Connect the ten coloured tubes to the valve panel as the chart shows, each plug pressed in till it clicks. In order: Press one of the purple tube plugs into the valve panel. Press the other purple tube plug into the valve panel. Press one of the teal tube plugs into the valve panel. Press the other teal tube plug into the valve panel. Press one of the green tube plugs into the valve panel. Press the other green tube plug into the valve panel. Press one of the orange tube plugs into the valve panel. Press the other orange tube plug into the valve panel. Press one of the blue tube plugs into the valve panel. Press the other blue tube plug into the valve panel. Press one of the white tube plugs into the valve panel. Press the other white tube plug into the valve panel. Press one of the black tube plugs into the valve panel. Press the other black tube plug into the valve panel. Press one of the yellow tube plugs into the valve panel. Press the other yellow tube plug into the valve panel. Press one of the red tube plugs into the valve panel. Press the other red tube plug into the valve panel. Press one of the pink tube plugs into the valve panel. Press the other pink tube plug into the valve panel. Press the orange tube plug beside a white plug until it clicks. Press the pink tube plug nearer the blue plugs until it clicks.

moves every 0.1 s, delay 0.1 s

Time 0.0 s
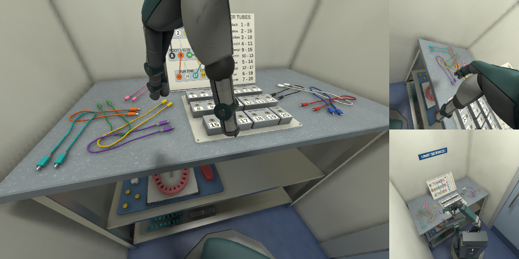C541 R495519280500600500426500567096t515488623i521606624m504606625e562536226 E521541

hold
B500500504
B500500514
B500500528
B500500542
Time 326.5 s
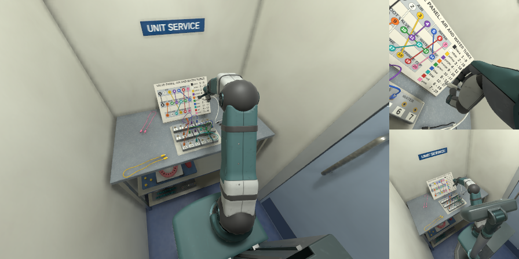C547 R516630438514597522473483595001t517535606i519556608m506545562e527549320 E481547

R434502479505469480500
R435501478506469480500
R435503478506470481500
R441513480506473483500
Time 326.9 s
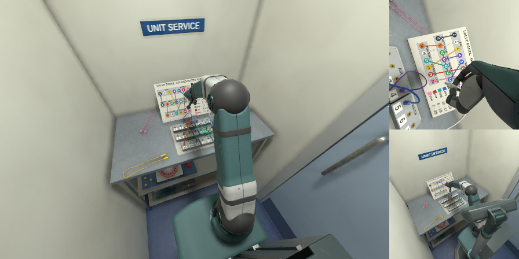C547 R490630430528588539431490572001t517535606i519556608m506545562e518546315 E481547

R451525483506477485500
R468538489504485491500
R484546495502493496500
R494550498
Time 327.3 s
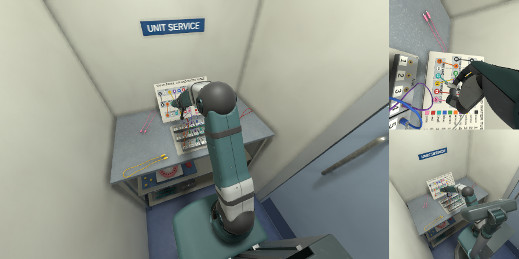C547 R474641425531579553413500550001t517535605i519556608m506545562e511548315 E481547

R498549499i502489493
R499540499
R499530499
R499516499
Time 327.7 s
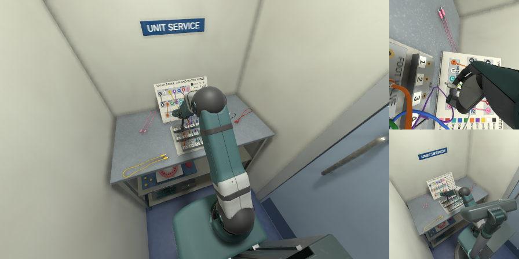C547 R473660424531579553413500549001t517535605i519556608m506545562e508556323 E481547

hold
hold
hold
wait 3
R500510501501501501500t501509496
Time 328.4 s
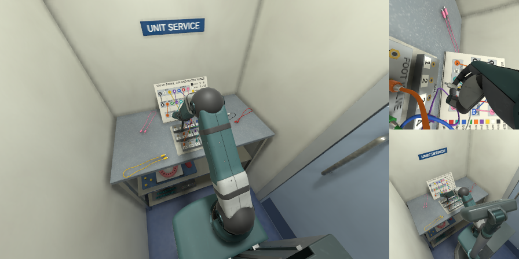C547 R473662424530579554413500549001t517535605i519556608m506545562e507557325 E481547

R500520501501501502500t502508497i502490494
R500525501501501502500t502507498i502491495
R500521501501501502500t502506498
R500516500i501492495
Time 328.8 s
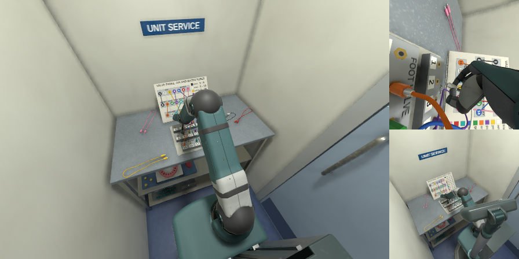C547 R473669425529579554414498550001t518534606i519556608m506545562e506561328 E481547

R500510500i501492495
R500505500
R500503499t502506498
R498502497
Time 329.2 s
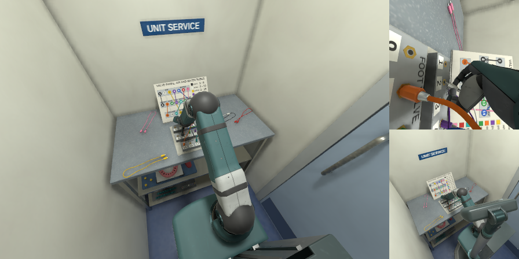C547 R473673425529579554414496551001t517534606i519556608m506545562e505564331 E481547

R497502495500499500500i501493496
R497502495
R497500496
R497501496500499500500
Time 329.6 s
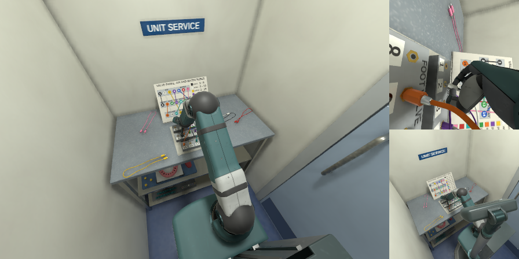C547 R472673424528579555414496550002t517534606i519556608m506545562e504563330 E481547

R497501495
hold
hold
Rt502507497
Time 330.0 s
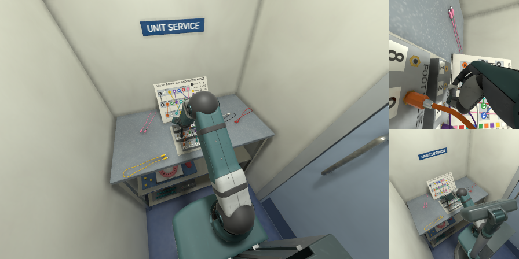C547 R471673422528579555413496549002t516534606i519556608m506545562e504563329 E481547

hold
Rt502509496i502491495m500500501
R499501499502498499500t503516491i503485490m500499502
R499501498504497498500t504522486i505479485
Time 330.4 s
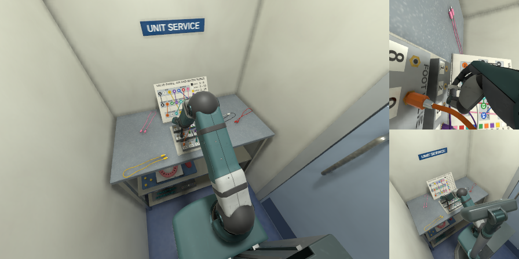C547 R471673422528579555413496549001t516534606i519556608m506545563e504563329 E481547

R500502498m500500501
R500504498501499499500m500500499
R500505498t505522486i505479484
R500507498m500500499
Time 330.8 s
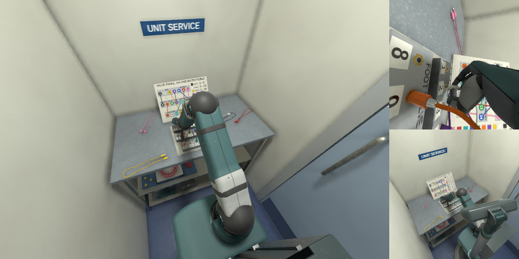C547 R471673422528576559412496547000t515535606i519556608m506545564e504563330 E481547

R501509498
R501510498
R501511498
R501512498
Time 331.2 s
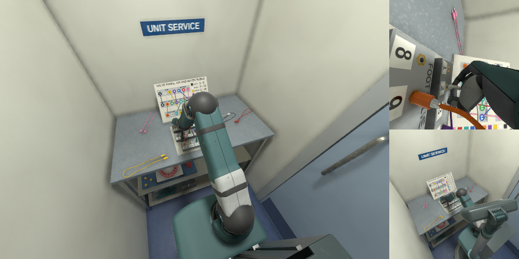C547 R470674423528575560412495547000t515535606i519556608m506545563e503564330 E481547

hold
hold
R501505499t506518489i504481487
R501501501t506516491i504483489
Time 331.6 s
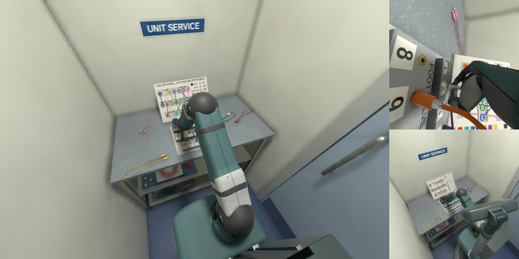C547 R470674423527575560412495547000t514535606i519556608m506545563e503564331 E481547

R501500501t505512494i503488493m500500502
Rt503503499i500499497m500499507
Rt503496501i500507499m500499507
R500501500t502495502i499508500m500499506
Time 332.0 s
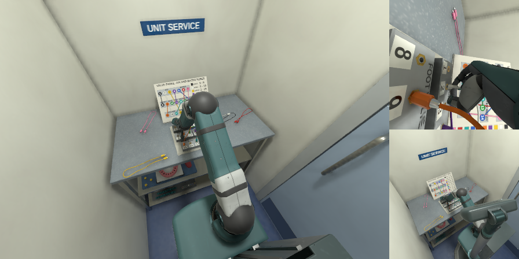C547 R471674422528576559412496547000t515535606i518556608m506544565e504563330 E481547

Rt503495501i499507500m500500506
Rt501498499i499503500m500500505
Rt500500499m500501506
Ri500499500m499501506
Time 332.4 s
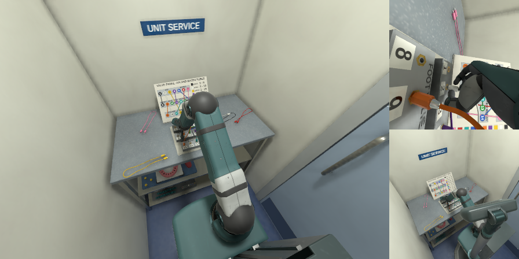C547 R471674422528576559412496547009t518530607i518564608m507543570e504563330 E481547

R500499501497502501500m499501507
R501496501495503502500t500505500i501495500m500501504
Rm500500501
Ri500495500m500500499
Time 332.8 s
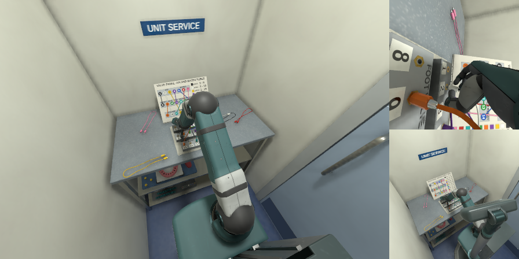C547 R471673422528578556413497549007t518531607i518563608m506543576e504563329 E481547

Rt500498500i500495500
Ri500495500m500500499
Ri501495500
Ri501495500
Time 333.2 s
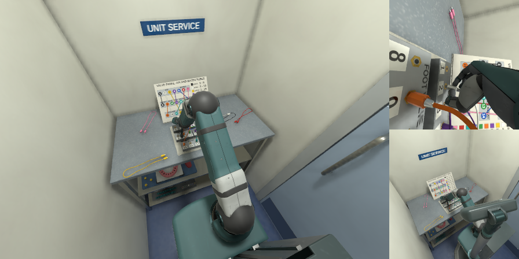C547 R471673422528579555413497549003t518532607i518557608m506543574e504562329 E481547

Rt500502499i500499499
Rt500506498i500497498m500500497
Rt501508497i501496496
Rt500506497m500500497
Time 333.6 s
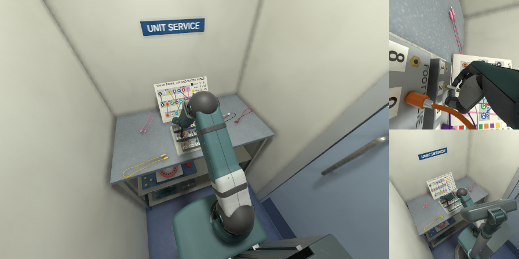C547 R471673422528579555413497549002t518532606i519555608m506543574e504563329 E481547

Rt500506497i501493496m500500497
Rt500505498i501493497m500500497
Rt500503499i501495498m500500497
Rm500500497
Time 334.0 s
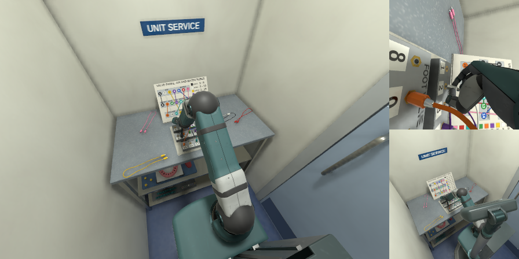C547 R471673422528579555413497549001t518534606i518556608m506544570e504562329 E481547

Rt500506497i501492496m500500497
R499501500504496497500t501512494i502487492
R498501499508493494500t502519488i504481486m500501498
R498502499507494495500t503521487i505479484m500501498
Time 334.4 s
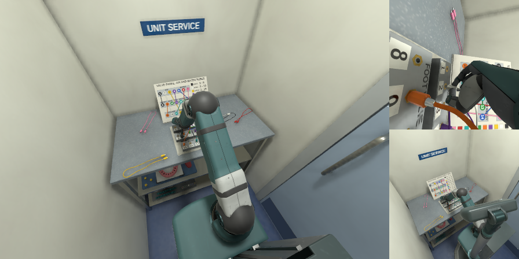C547 R471673422528576559411497546001t518534606i519556609m506544566e504563329 E481547

R499503499t502522486i504478483m500501498
R500505499m500501498
R500507500
R500509499
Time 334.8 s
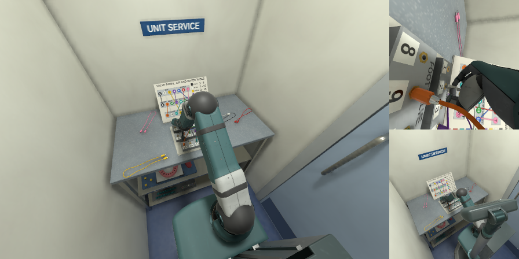C547 R470673422528572564410498543001t518535606i518556609m506545563e503563330 E481547

R500510499
R501512499
R501512500
R501512500
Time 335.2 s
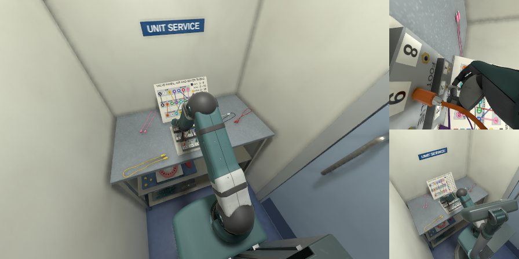C547 R470673422528572564410497543001t516536605i518557609m506545563e503563330 E481547

hold
hold
R501504500
R501498500
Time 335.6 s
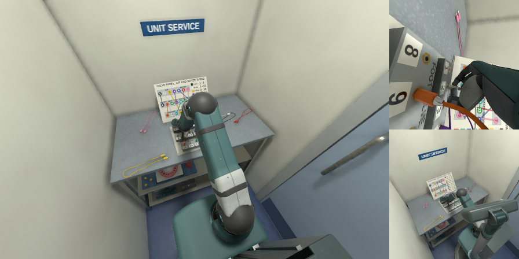C547 R470673422528572564410497543000t515536605i518557609m506545563e503564330 E481547

R501492500
R501487500
R500489500
Rt503520487i504479484m500500499
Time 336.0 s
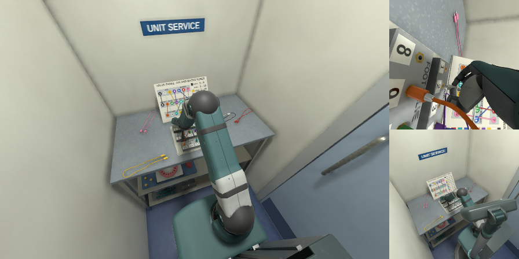C547 R471670422528572563410498543000t517535606i519556609m506545563e504561328 E481547

Rt503516491i504482488
Rt502512494i503486491m500500498
R501500499t502508495i502489493m500500499
R501504498t501507496i502491494
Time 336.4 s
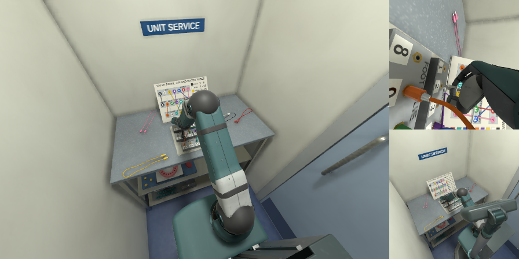C547 R470670422528572563410498543001t517535606i518556609m506545562e504561328 E481547

R503507495t501506497i502492495m500500501
R505505486t500505497i501493496
R507501480t500504498i501494497
R504500488
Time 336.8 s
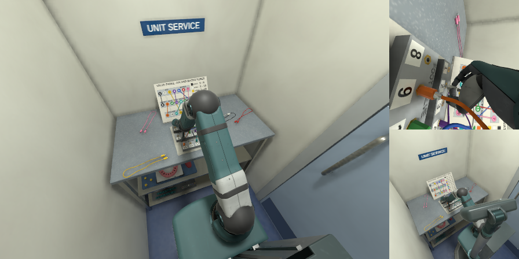C547 R472671418528572563410498543001t517534606i518556609m506545562e504561327 E481547

R500501502i501495497
R495501515m500499501
R493500523m500499502
R492500526t500504498
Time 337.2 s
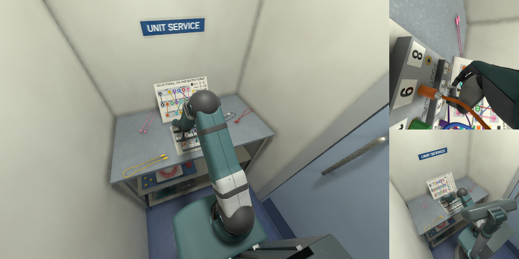C547 R471671419528572563410498543001t517534606i518556609m506545563e504560327 E481547

R491500525
R493499517500500500500i501496498m500500501
R497498508m500500501
R501498496
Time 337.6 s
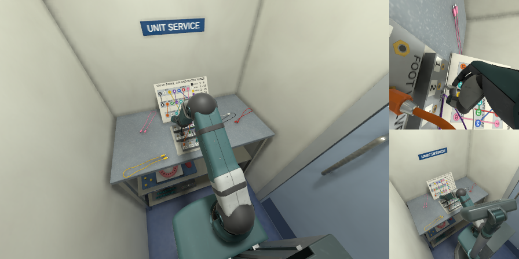C547 R469671428529572563410498543001t517534606i519556609m506544564e503565331 E481547

R504498487m500500501
R505497483
R505497485
R504499491
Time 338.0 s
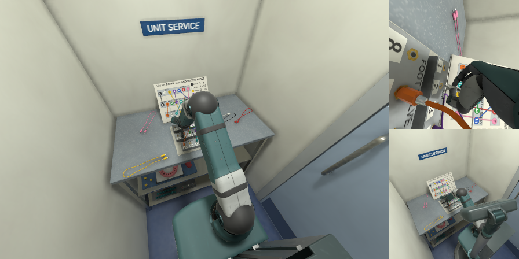C547 R470670423528572563410498543001t517534606i519556609m506544565e504563329 E481547

hold
hold
hold
R501501503497505505500
R502502505494509510500
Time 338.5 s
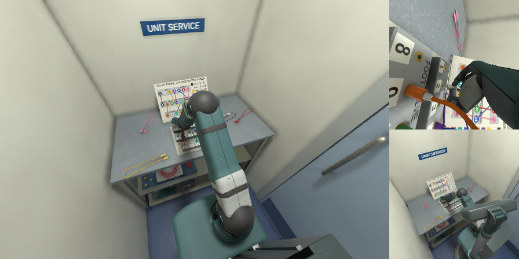C547 R471670422529572563410498543001t517534606i519556609m506544565e504561328 E481547

R502505504495508508500
R502508502
R501506500500501501500
hold
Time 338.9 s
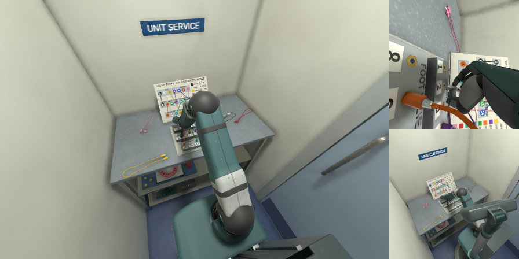C547 R471672423527578556414492551001t516534606i519556609m506544565e504563330 E481547

R499501498t501505497i501495497
R497501496500499500500i501494497m500500499
R497501494t501506497i501493497m500501498
R497501494t502507496i501493496
